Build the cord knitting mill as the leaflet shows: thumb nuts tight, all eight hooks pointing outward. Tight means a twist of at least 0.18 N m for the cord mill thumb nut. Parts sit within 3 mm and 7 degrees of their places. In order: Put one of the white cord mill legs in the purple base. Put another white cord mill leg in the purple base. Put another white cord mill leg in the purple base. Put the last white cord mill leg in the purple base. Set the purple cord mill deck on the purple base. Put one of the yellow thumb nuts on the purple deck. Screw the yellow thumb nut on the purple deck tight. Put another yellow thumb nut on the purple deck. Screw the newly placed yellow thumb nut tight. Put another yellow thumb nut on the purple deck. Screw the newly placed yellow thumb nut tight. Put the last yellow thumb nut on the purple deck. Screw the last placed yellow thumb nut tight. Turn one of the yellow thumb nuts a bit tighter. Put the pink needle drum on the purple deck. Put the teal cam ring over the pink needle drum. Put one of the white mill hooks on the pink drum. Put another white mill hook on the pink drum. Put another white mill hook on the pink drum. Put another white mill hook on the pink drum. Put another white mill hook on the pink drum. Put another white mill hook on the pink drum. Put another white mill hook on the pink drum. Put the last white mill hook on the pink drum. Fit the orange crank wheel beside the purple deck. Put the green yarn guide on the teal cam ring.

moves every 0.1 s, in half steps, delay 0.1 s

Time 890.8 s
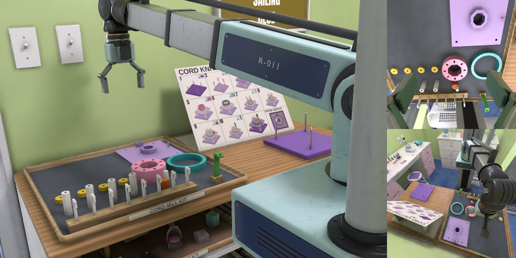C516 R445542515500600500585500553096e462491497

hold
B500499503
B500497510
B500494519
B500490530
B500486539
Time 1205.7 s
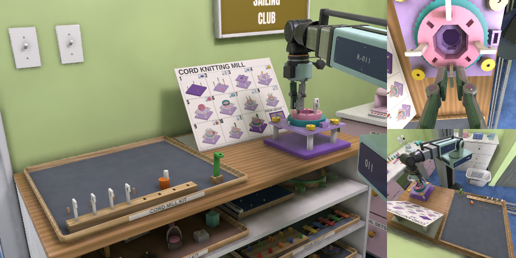C516 R577564539500600500549500413013e582511515

R493432495500498500500
R484418486500494500500
R457436466500484500500
R431464443500472500500
R403496421500462500500
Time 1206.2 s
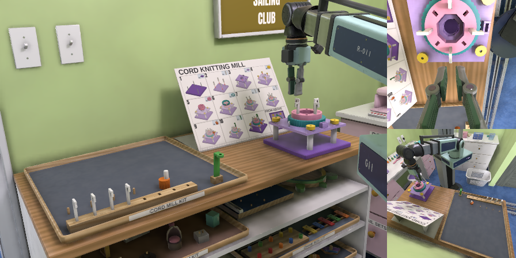C516 R573552536500600500553500415013e580501514

R387514407500456500500
R378522401500452500500
R374524397498452500500
R374524397498450500500
R374524397498450502500
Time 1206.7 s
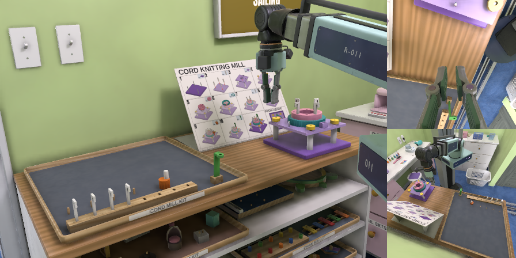C516 R549555517501600500577500436013e562503497

R374524397500450502500
R374524397500450502500
R374524397500450502500
R374524399498450502500
R374524399498452500500
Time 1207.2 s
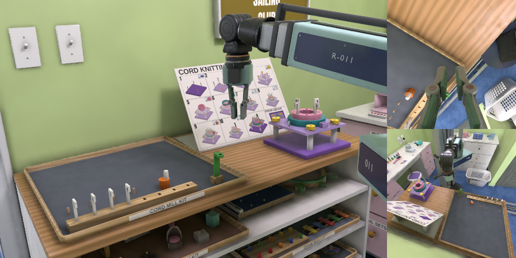C516 R521560494500600501596500471013e538508476

R372524398498452500500
R372524398498450500500
R372524398498450502500
R372524398498450502500
R372524398498450502500
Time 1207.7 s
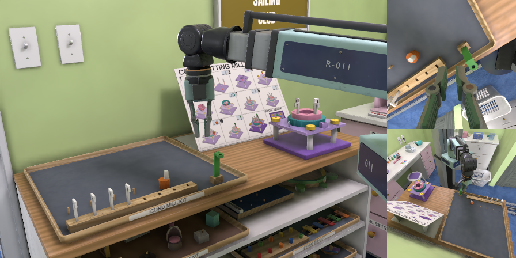C516 R495565473501600500600499506013e515511460

R372524398498450502500
R372524400498450502500
R376524401500452500500
R381524404500454500500
R395526416500460500500
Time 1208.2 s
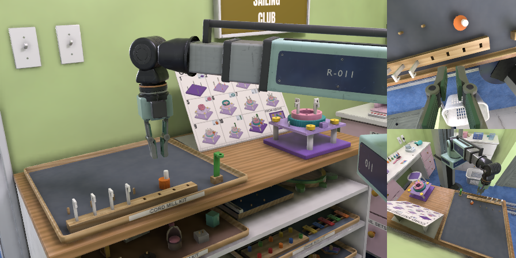C516 R471569455500600501593499536013e497514447

R413528432498468502500
R440532452498478502500
R463534471498486502500
R484526486
R493514495
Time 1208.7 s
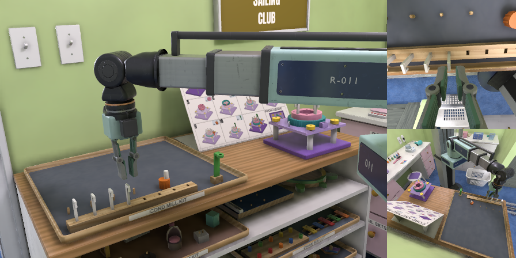C516 R457576443500600500584500554013e481519437

hold
R500500500500500500500
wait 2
R500500500
hold
R500510500500502500500
R498528500500504500500
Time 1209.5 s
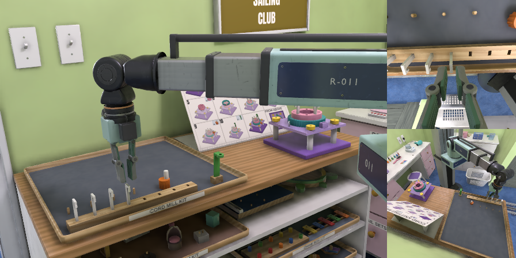C516 R456577443500600500584500554013e481521436

R498544500
R500550500500504500500
R500540500
hold
R500510500
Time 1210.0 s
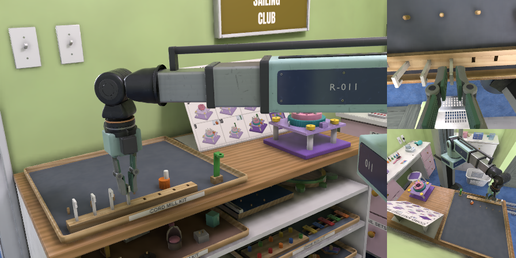C516 R456585443500600500585500552013e480527436

hold
hold
hold
R500500500500500500487
hold
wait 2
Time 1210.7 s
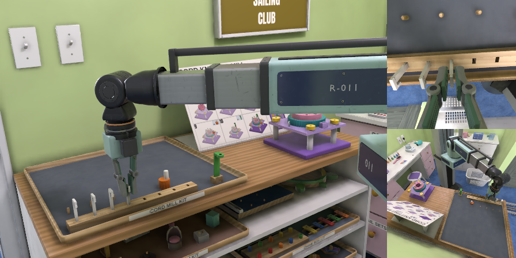C516 R456585443500600500585500552004e480528436

hold
hold
R500488500
R500470500
R507444505500496500500
R518420513500492500500
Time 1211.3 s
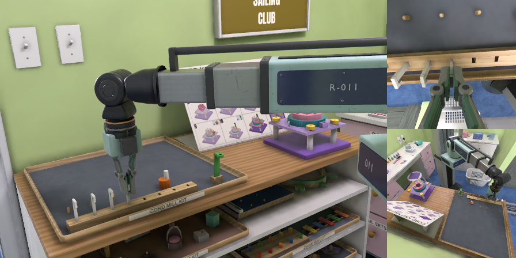C516 R456583443500600500585500552004e481525436

R539416533500480500500
R567430557500466500500
R592450577500454498500
R609462593500446498500
R618464600500442498500
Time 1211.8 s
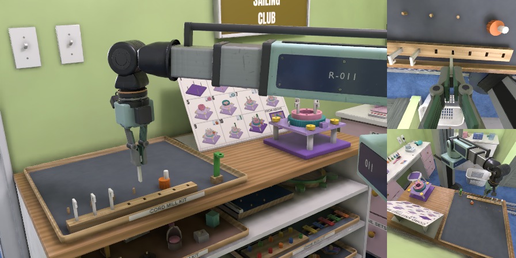C516 R467568452500600500573500568004e493513446

R620466602500440500500
R622466603502438500500
R622468601502438500500
R622466603502438500500
R622466603502438498500
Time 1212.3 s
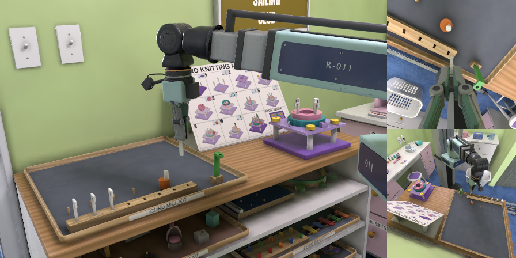C516 R490562471499600500542501591004e512509459

R620466604502440498500
R620466604502440498500
R620466604502440498500
R622466603502438500500
R622466603502438500500
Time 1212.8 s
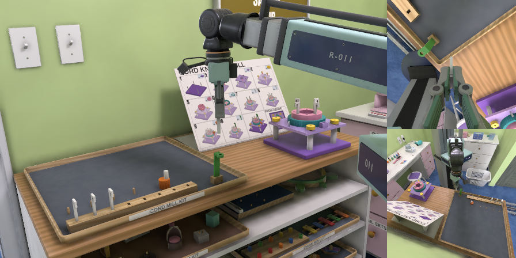C516 R515555492499600500500500600004e533503475

R622466603502438500500
R621466606502438498500
R621466606502438498500
R621466606502438498500
R620466604500440498500
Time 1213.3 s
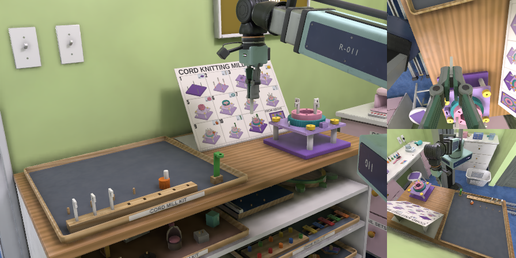C516 R540548513499600500457500590004e553498493

R622466603500440498500
R621466606500440498500
R623466605502438498500
R621466606502438498500
R618468600502440500500
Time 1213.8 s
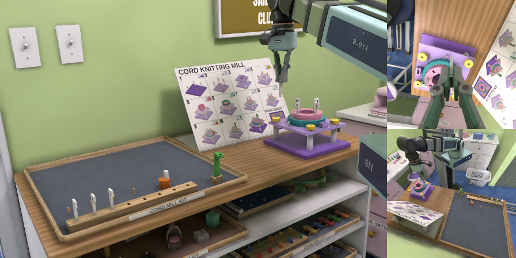C516 R568540537499600499420500560004e577490516

R609474595502444500500
R590498578502454500500
R565536557502466498500
R539574535500480498500
R519596517
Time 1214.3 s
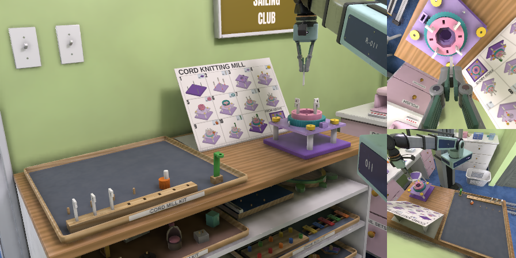C516 R586538552499600500405499532004e590488529

R507596507
R502578502
R500552500
hold
R500510498
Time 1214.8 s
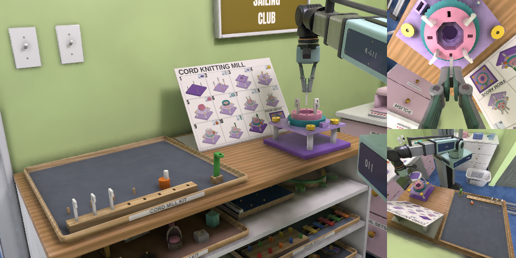C516 R589555555500600500404500528004e592503530

hold
hold
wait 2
R500502502
R502504502
R502508502
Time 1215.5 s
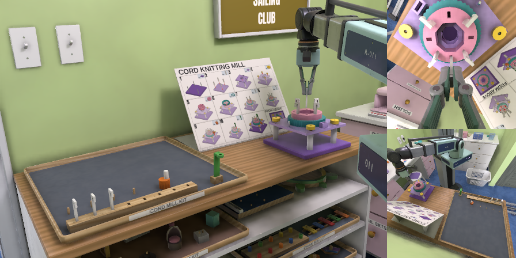C516 R589557554500600500404500528004e592504530

R502512500
R500514500
R500514500
R500514500
R500514500
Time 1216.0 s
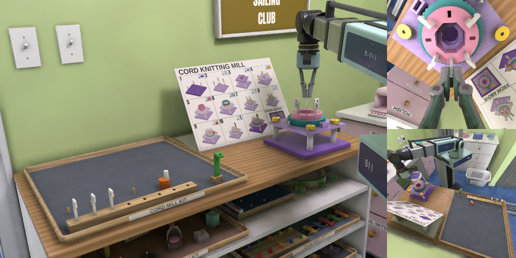C516 R589559554500600500404500528004e592506530

R500514500
R500514500
R500514500
R500514500
R500514500
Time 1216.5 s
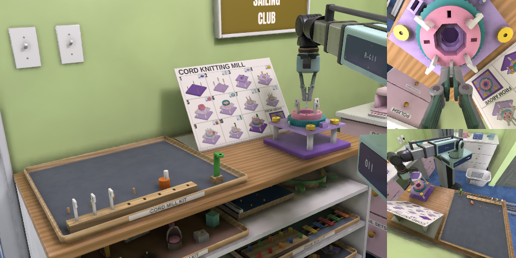C516 R589562554500600500404500528004e592509530

R500514500
R500514500
R500512500
R500508500
hold
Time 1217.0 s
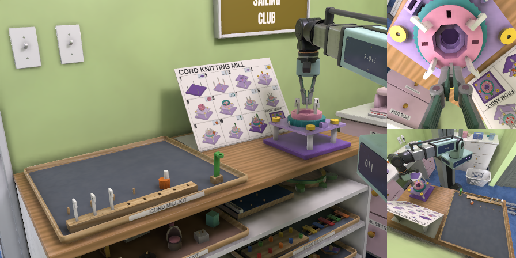C516 R589565554500600500404500528004e592511530

R500502500
hold
hold
R500500500500500500510
R500500500500500500507
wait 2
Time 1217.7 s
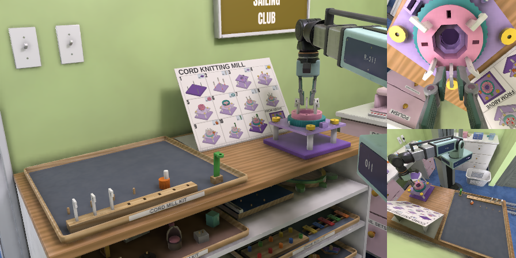C516 R589565554500600500404500528013e592511530

R500488500
R500468500
R498440498
R497416496500502500500
R482412485500508500500
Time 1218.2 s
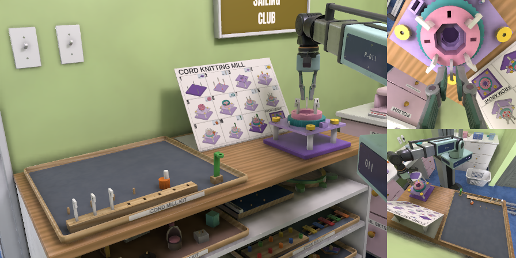C516 R589559554500600500404500528013e592508530

R458430464500520500500
R426462440500534500500
R401492418500546500500
R385512404500554500500
R375520395498558500500
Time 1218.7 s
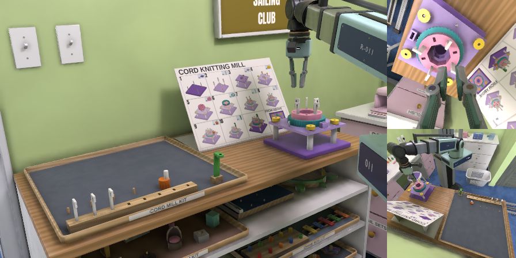C516 R577549544500600500411500546013e583497522

R373522393498560500500
R373524391498560502500
R373524393500560502500
R373524391500560502500
R373524393500560500500
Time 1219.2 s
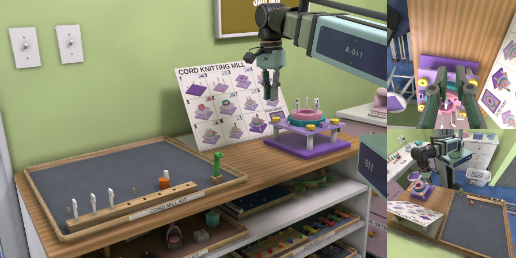C516 R550553522500600500438500579013e563502502

R371524394498560500500
R371524394498560500500
R371524394500560502500
R373524391500560502500
R373524391500560502500
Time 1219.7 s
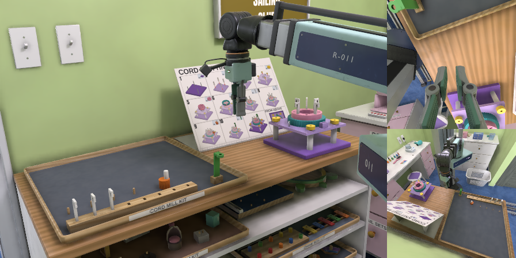C516 R521559498501600501481500598013e537507480

R371524394498560502500
R371522394498560502500
R371522394498560502500
R371524392498560502500
R371524392498560502500
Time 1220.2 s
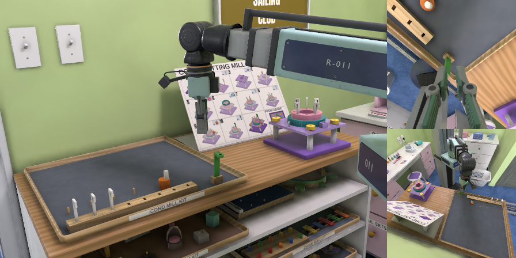C516 R498563478500600500519500598013e520509466

R369524394500560500500
R369524394500560500500
R369524394498560500500
R371524394498558502500
R376522397498558502500
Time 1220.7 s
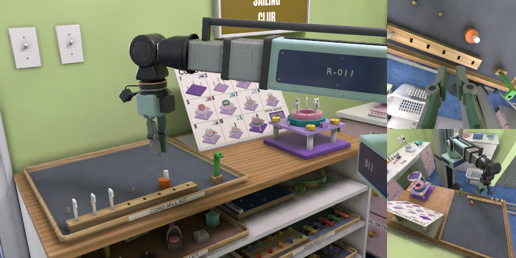C516 R471568456501600500558499581013e496513449

R385524404500552502500
R399526418500546502500
R424528438498536502500
R450534461498524502500
R472532478
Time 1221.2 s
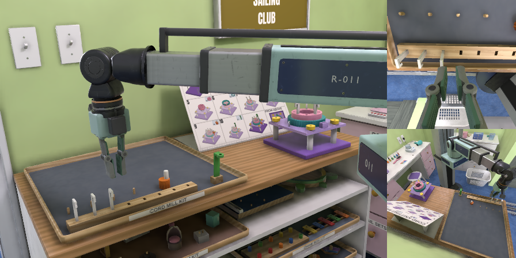C516 R449574438500600500583500556013e474518433

R488522490500506500500
hold
hold
hold
R498518500498502500500
R498536500498506500500
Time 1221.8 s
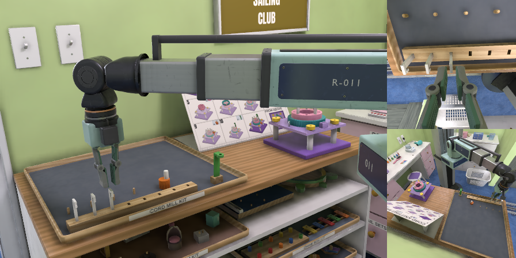C516 R448577437500600500584500554013e472521432

R498548500
R500548500500504500500
R500532500
hold
hold
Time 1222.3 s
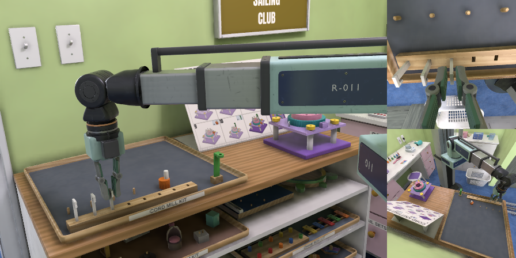C516 R448585437500600500586500552013e472528432

hold
R500500500500500500487
hold
hold
hold
R500496500
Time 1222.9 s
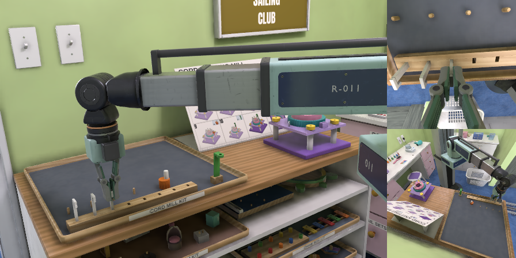C516 R448585437500600500586500552004e472528432

R500480500
R502456502
R512430510500498500500
R528416524500496500500
R554424551500492500500
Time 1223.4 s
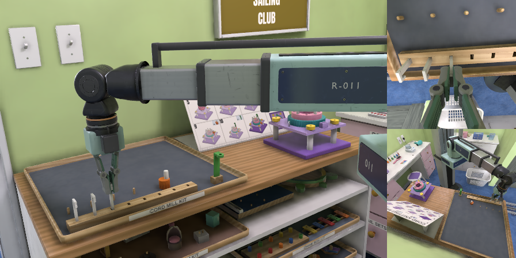C516 R448580438500600500586500552004e473523432

R580442575500488500500
R603458594500484500500
R614466604500482500500
R623468607502480500500
R623468607502480498500
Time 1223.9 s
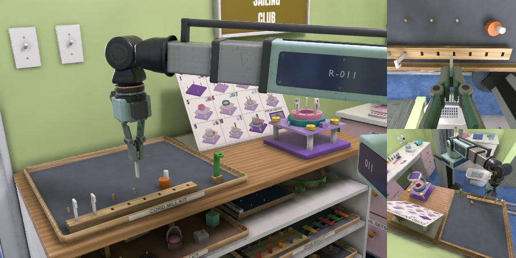C516 R464567452499600499581501559004e488513445

R625468605502480498500
R627468605502480498500
R629468604502480500500
R630468602502482500500
R630468600500482500500
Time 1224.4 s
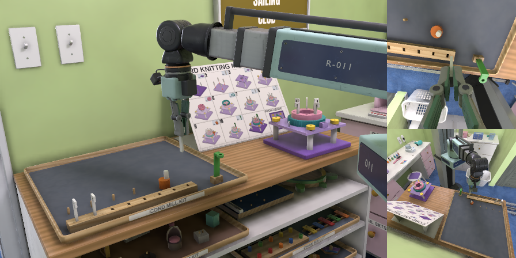C516 R490560474499600500571501570004e511507461

R630468598500482498500
R632468598502480498500
R634468598502480498500
R635468595502480498500
R635468595502480498500
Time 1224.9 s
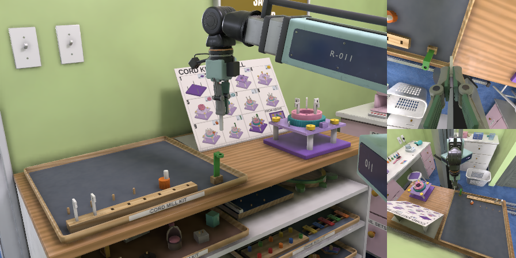C516 R520553496499600499560501580004e539501480

R635468593502480498500
R637468591502480498500
R638468589502482498500
R640468588500482498500
R640468586500480498500
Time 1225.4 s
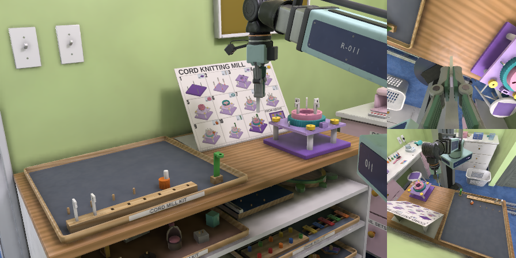C516 R548546515499600500548500588004e562496495

R640468586500480498500
R642468584502480498500
R642468582502482498500
R639470579502482500500
R628476572500484500500
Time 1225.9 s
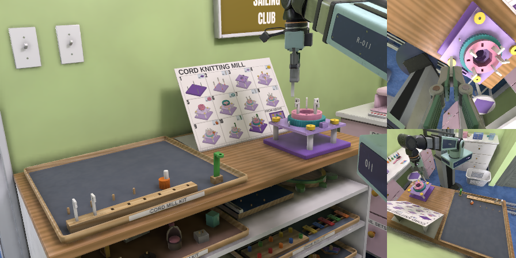C516 R574540530499600500537500593004e580491507

R605506557500486498500
R579540543500490498500
R546578526502494498500
R522594513
R507588505
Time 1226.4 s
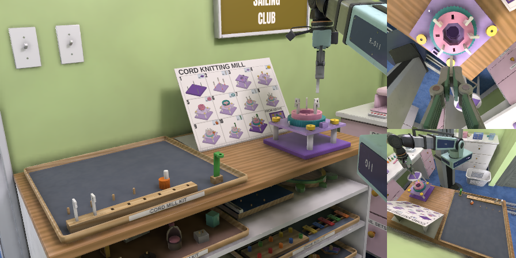C516 R595543541499600499528501596004e597493518

R500568502
R498540500
hold
hold
hold
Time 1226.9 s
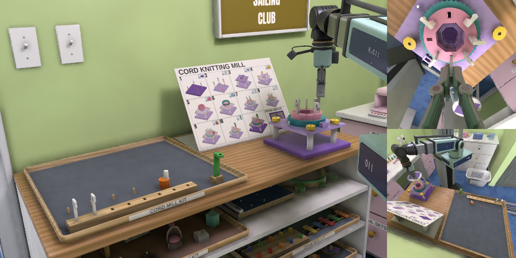C516 R596556542500600500528500596004e598504517

hold
R502502500
R502504500
R502506500500498500500
R502510500
R502512500
R500514500
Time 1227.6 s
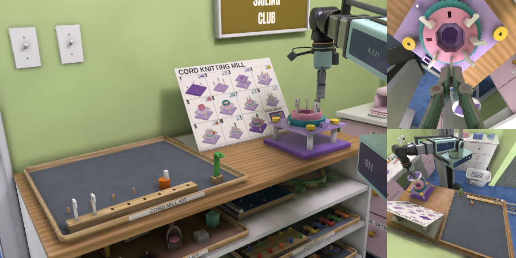C516 R596558542500600500527500596004e598506517

R500512500
R500512500
R500512500
R500514500
R500514500
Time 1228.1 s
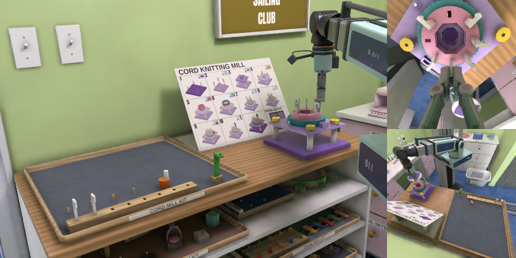C516 R596560542500600500527500596004e598507517

R500514500
R500514500
R500514500
R500514500
R500514500
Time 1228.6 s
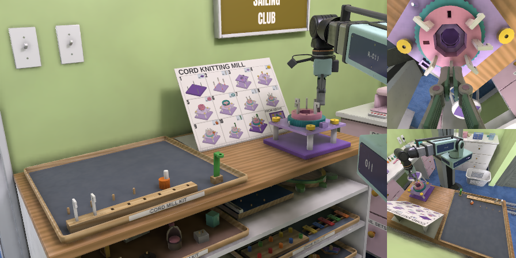C516 R596563542500600500527500596004e598510517

R500512500
hold
hold
R500500500
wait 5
R500500500500500500510
R500500500500500500507
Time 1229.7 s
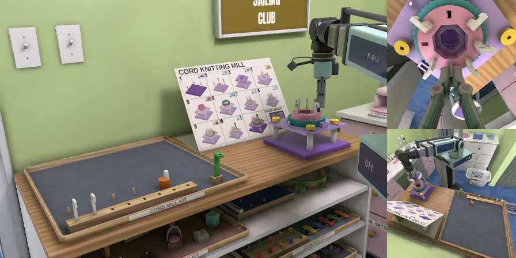C516 R596565542500600500527500596004e598511517

hold
hold
R500494500
R500474500
R498450498
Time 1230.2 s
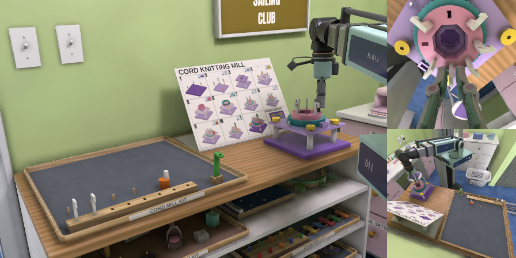C516 R596564542500600500527500596013e598510517

R489424492500502500500
R473418480500504500500
R444440460500508500500
R414472438500512500500
R387500420498516500500
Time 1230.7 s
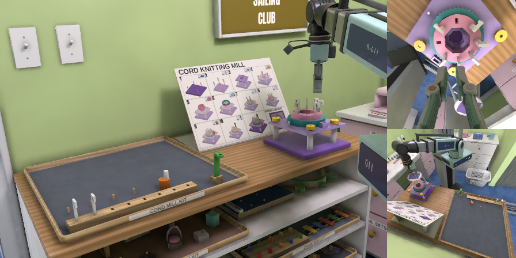C516 R591551538500600501530500595013e595500514

R371514410498518500500
R365518405498518500500
R362520401500518500500
R362520401500518500500
R362522401500518502500
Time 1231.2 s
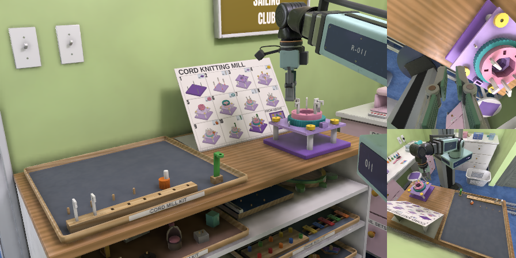C516 R561554517501600500542499591013e570503494

R360522401500518502500
R360522401498518502500
R360520401498518502500
R360520401498520502500
R360520401500520502500
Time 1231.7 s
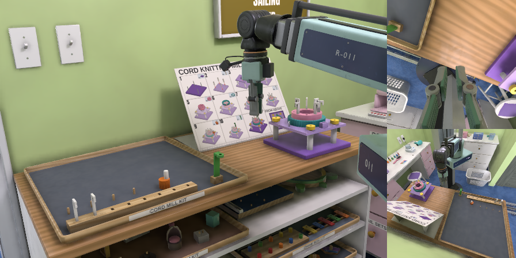C516 R532558497501600500554499584013e547506478

R360520401500518502500
R360522403498518502500
R360522403498518502500
R360522403498518502500
R360520401498518502500
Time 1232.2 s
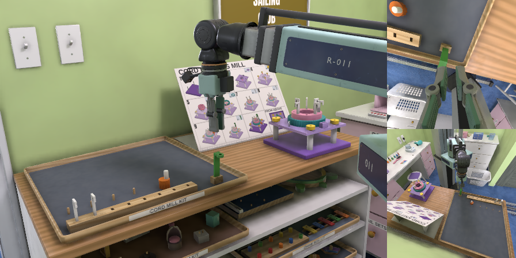C516 R507562479501600500563499577013e529509465

R360520401498518502500
R360520401498520500500
R360520401500520500500
R358522402500520500500
R358522402498518502500
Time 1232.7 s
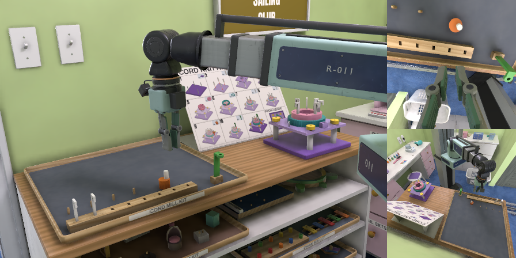C516 R478566459501600501573499568013e503512450

R360520403498518502500
R363520405498518502500
R369520410498516502500
R385524420498514502500
R409526435500512500500
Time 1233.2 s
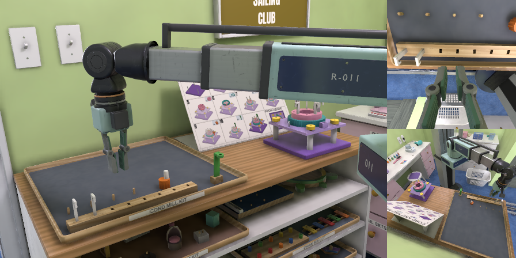C516 R450571439500600500581500558013e477515435

R439532456500508500500
R464534475
R482524488498502502500
R493512495
hold
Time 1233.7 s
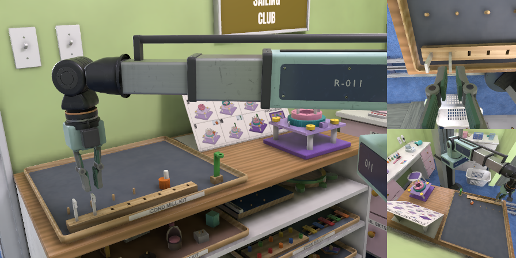C516 R440576432500600500584500555013e464520428

hold
hold
R500520500500502500500
R500538500500504500500
R498550500
R500548500500504500500
